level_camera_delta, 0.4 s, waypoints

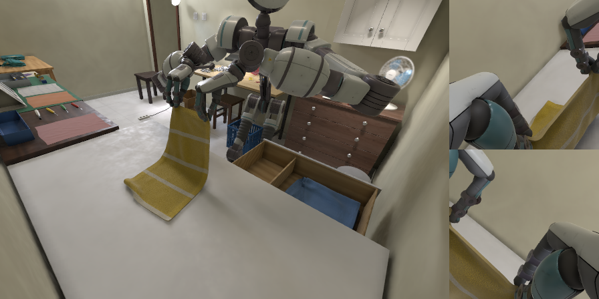R -189 316 816, -15 93 -34, -41 -37 -83, 0, tips 21 45 154, 30 63 155, 5 60 154. L -55 307 688, -16 98 -8, 90 18 40, 0, tips 17 -44 155, 26 -62 154, 6 -61 155. Base. Camera 736, 3 55 83, 100 -5 0

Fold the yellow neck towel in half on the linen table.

R514518518501500500500t504529489i499482492m501491495 L516520518t507466487i503517492m500508495 B500500500
